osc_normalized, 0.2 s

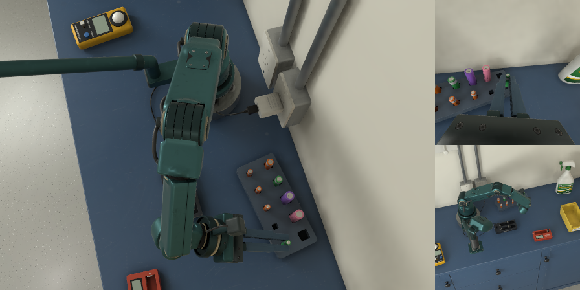R 371 41 925, 28 83 -48, 96 -29 6, 9. Camera 373 -89 1701, -27 8 -96, 28 96 0

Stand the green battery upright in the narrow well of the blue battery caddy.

[0.008, 0.011, -0.046, 0.053, 0.039, -0.048, 1.00]
